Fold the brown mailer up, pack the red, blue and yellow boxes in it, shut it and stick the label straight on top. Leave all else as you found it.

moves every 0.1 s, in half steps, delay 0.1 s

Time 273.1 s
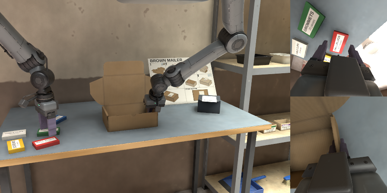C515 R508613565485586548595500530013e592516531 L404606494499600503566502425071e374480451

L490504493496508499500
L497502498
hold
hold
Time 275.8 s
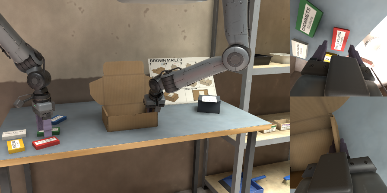C515 R508613565485586548595500530013e586530494 L402607493500600500562500422071e374480451

R502526497
R503534495
R504538493
R506540492
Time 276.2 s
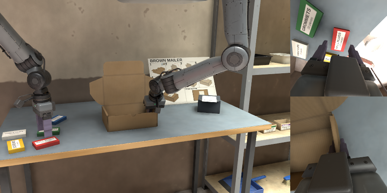C515 R508614565485586548595500530014e585530494 L402607493500600500562500422071e374480451

R506538492
R504532493502500501506
hold
hold
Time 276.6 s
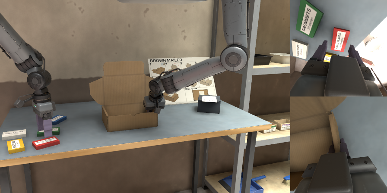C515 R508615565485588546595501530014e584530494 L402607493500600500562500422071e374480451

hold
hold
R502532501507500500510
R498534503507500500506
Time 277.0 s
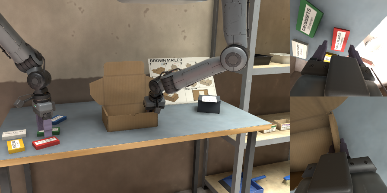C515 R508616564485588545595501530021e584530494 L402607493500600500562500422071e374480451

R498534506
R498528506508500503506
R498508506
R499482504
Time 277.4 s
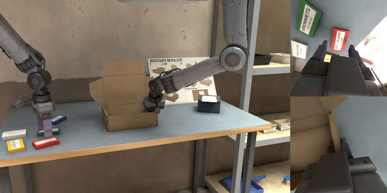C515 R508616564485588544595501530024e584530494 L402607493500600500562500422071e374480451

R501448498509498501500
R502422489504494498500
R503436488500484490500
R503458492497476483500
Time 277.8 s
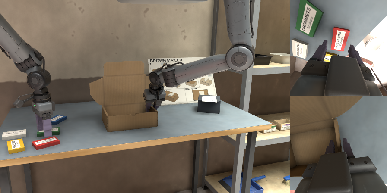C515 R509604563485588546594499533030e589529493 L402607493500600500562500422071e374480451

R504466498495470482500
R507468497492468483540
R513470499492470483540
R514472500491470484540
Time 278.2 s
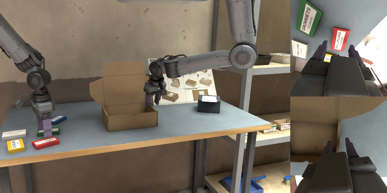C515 R510596562488591539583488554051e593528497 L402607493500600500562500422071e374480451

R516474501491468484533
R518476502491468484500
R521478505490468486500
R523480506490468486500
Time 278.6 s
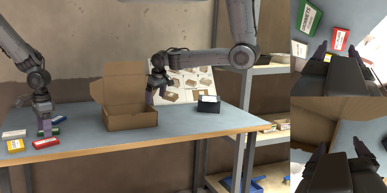C515 R514590563490595530566483574091e593528494 L402607493500600500562500422071e374480451

R524484507490468486500
R525484510491468489500
R526484508491468489500
R529486507489468488500
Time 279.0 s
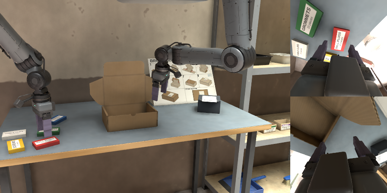C515 R519586564493598521543484589091e585530488 L402607493500600500562500422071e374480451

R528486509490468490500
R526486508488468492500
R526484508490466490500
R525484510490466490500
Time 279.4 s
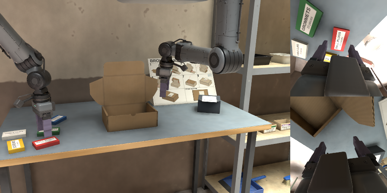C515 R526583566496599511518490598091e572531484 L402607493500600500562500422071e374480451

R527484511488468492500
R526486508489468495500
R522488507491474496500
R515492506493482496500
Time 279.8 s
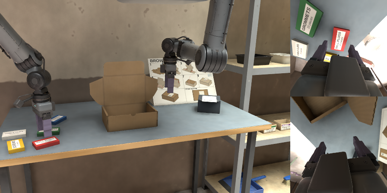C515 R531580568499600502493498600091e560531485 L402607493500600500562500422071e374480451

R508494503497490498500
hold
hold
hold
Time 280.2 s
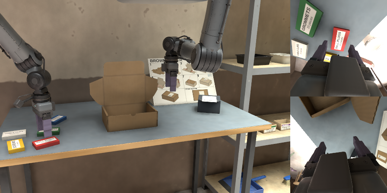C515 R533579568500600500486500599091e556530486 L402607493500600500562500422071e374480451

hold
hold
L500514500500502500500
L500530500
L501536498
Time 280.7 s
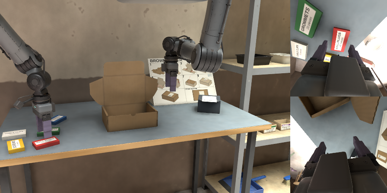C515 R533579568500600500487500599091e556530486 L402609493500600500561500421071e375481452

L501534498
L501534498
L501532498
L501518498
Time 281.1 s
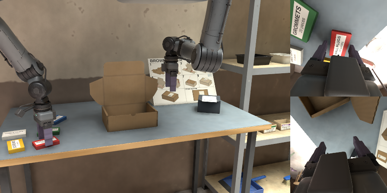C515 R533579568500600500487500599091e556530486 L402617493500600500561500421071e377486454

hold
L500500500
L500500500500500500460
L500500500500500500460
L500500500500500500460
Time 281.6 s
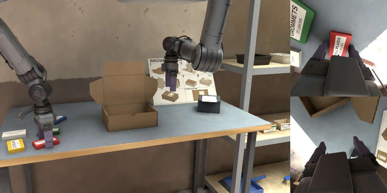C515 R533579568500600500487500599091e556530486 L402618493500600500561500421071e378487455

hold
L500500500500500500460
L500500500500500500460
L502494501500500500490
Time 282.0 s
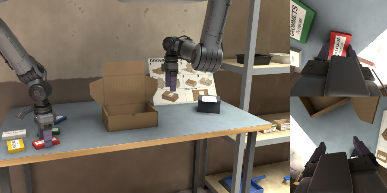C515 R533579568500600500487500599091e556530486 L402618493500600500561500421055e378487455

L507462504500500500490
L515428510500498500490
L527416521500486500500
L542418531500472500500e488474507
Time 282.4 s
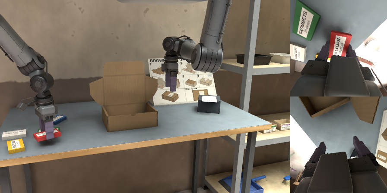C515 R533579568500600500487500599091e556530486 L405607494500600500563500422055e376483453

L553430539498466499500
L558442542498468499500
L565460547500468500500
L573478552500468500500
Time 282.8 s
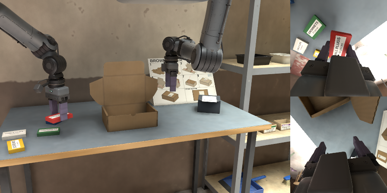C515 R533579568500600500487500599091e556531486 L417593503500600500580500440054e375480456

L580490557500468500500
L582496558500466500500
L583500559500466500500e548540576
L583500559500466500500
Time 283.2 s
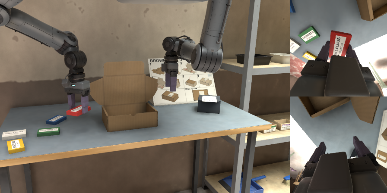C515 R533579568500600500487500599091e556531486 L434591515500600500593500462054e381489469

L583500559500466500500
L584500557500466500500
L584500557500466500500
L583500559500466500500
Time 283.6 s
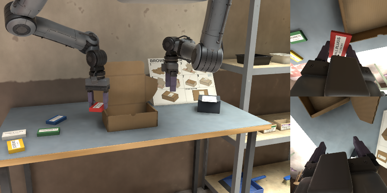C515 R533579568500600500487500599091e556530486 L453591528500600500599500488054e395497485

L583500559500466500500e573510571
L583500559500466500500e573496574
L581498559502466501500e579500561
L582500558500468500500e586506548
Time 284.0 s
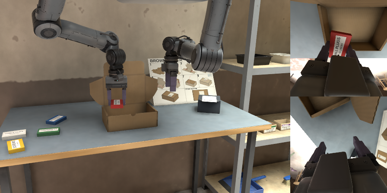C515 R533579568500600500487500599091e556530486 L472591542500600500599500514054e412500500

L581508555500476500500e587506542
L576514552501486498500e585502536
L558520539503494499500e568500524
L535522526
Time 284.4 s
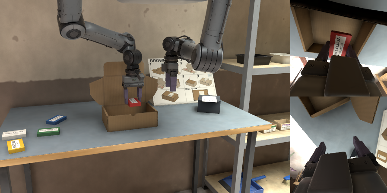C515 R533579568500600500487500599091e556530486 L489593553500600500595500530054e431501510

L515514513500500500500
hold
hold
hold
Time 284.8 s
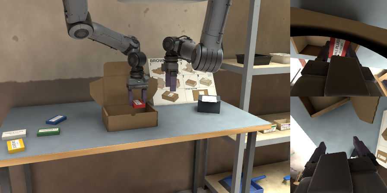C515 R533579568500600500487500599091e556530486 L492596556500600500595500530054e438501512

L500524500
L500548500
L501556498
L500554500
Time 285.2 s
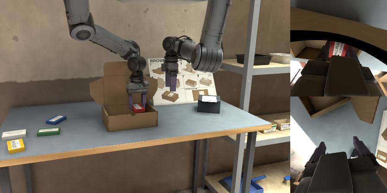C515 R533579568500600500487500599091e556530486 L492603556500600499595500530054e440503512

L499554502
L502552501
L500542500
L500530500500502500511
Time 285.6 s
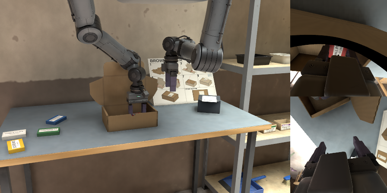C515 R533579568500600500487500599091e556530486 L492614556500600499595500530054e447505510

L500516500
hold
hold
hold
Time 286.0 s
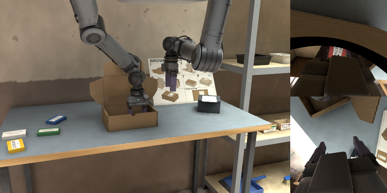C515 R533579568500600500487500599091e556530486 L492617556500600500596500529065e451506509

hold
L500492500
L500456500
L497418501e439482512
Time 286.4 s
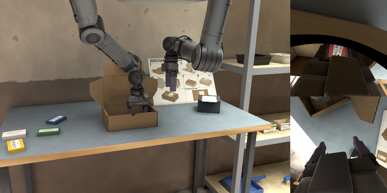C515 R533579568500600500487500599091e556530486 L493616556500600499596500529065e450506509

L492406502e438476513
L485414497500500500503e447480507
L469436489e446486497
L448458484e437490489
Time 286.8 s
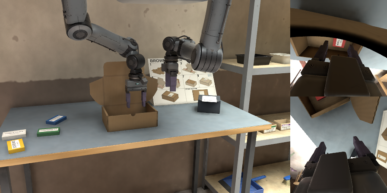C515 R533579568500600500487500599091e556530486 L490596555500600500596499529065e437502511

L424480477499504502500e425494478
L410494473500508500500e418494468
L405498469500512500500
L403500468498516499500
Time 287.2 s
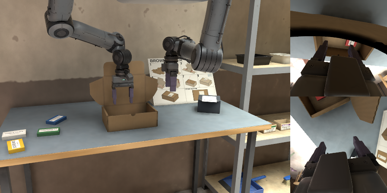C515 R533579568500600500487500599091e556531486 L473592550500600501597500525068e421500507

L403500468498518499500
L402498470500520500500
L402500470500518500500
L402500470499518502500e435470456
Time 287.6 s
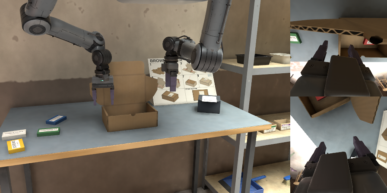C515 R533579568500600500487500599091e556530486 L451592543500600500599500511068e403497496

L402500470499518502500e440466457
L403500475500518500500
L407504483500516500500
L413510499500516500500
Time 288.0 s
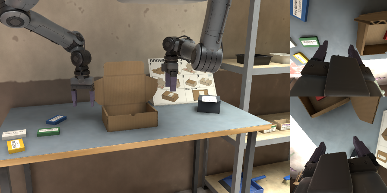C515 R533579568500600500487500599091e556530486 L429592537500600500600500497068e390490486

L421520524500516500500
L424528540500516500500
L427532554500516500500
L424534559500518500500
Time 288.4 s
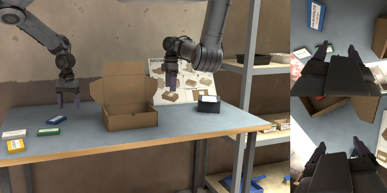C515 R533579568500600500487500599091e556530486 L411597543500600500599500485068e387488484

L426534559500518500500
L429534558502516501500
L441528547502514501500
L459520532499510502500
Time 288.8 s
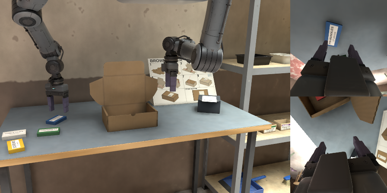C515 R533579568500600500487500599091e556530486 L395605556501600500596499472068e396490496

L479510517501506503500
L494502505502502501500
hold
hold
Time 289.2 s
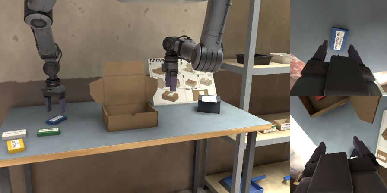C515 R533579568500600500487500599091e556530486 L391607559500600500595500468068e404491502

L502516501500500500503
L499532502500502500500
L501538498
L498534499e582526532
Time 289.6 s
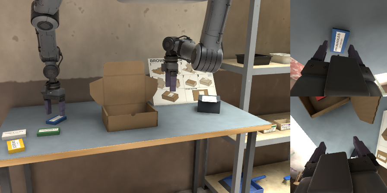C515 R533579568500600500487500599091e556530486 L391611559501600500595499467068e409493505

L496528502e570526521
L498520511502500501500e539522503
L496520502
hold
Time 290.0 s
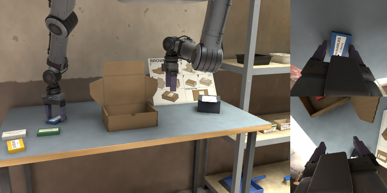C515 R533579568500600500487500599091e556530486 L391617560500600500595500467071e423499509

L501506498
hold
L498502499499500502460
L498500499499500502460
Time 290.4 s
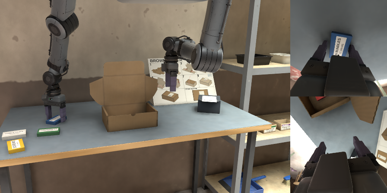C515 R533579568500600500487500599091e556530486 L391618559500600500595500468071e423500508

L500500500500500500460
hold
L498500499500500500460
L500500500500500500460
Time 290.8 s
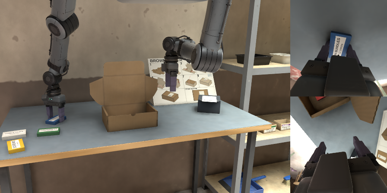C515 R533579568500600500487500599091e556530486 L391618559500600500595500468055e424500508

L499498497500500500490
L499488494500500500490e462474503
L503474495500500500490
L504464501
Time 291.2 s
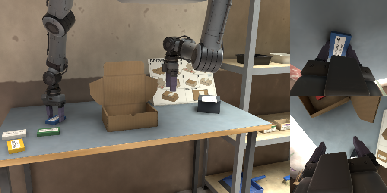C515 R533579568500600500487500599091e556530486 L391617558500600500595500468055e420498508

L506462502
L509466497498498499500
L520454485498488499500e434468465
L532438474498480499500e420466443
